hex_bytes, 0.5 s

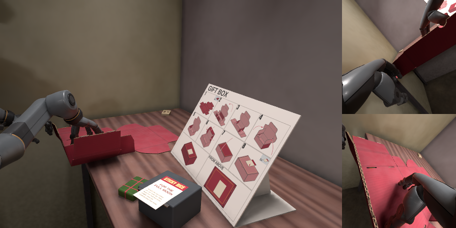R -331 408 897, -1 100 -3, 42 3 91, 96, tips 17 -13 122, 29 105 124, 6 105 125, -18 107 121. L -543 412 994, 31 91 28, -67 42 -61, 42, tips 17 -17 124, 26 -75 125, 6 -76 125, -15 -76 121. Base. Camera 429, 0 29 96, 100 -2 0

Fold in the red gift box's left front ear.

8008008008008008000008008008008008008008008757E18008008007FB7ED8148008008008FD800800800800800800800800800800800800800800800
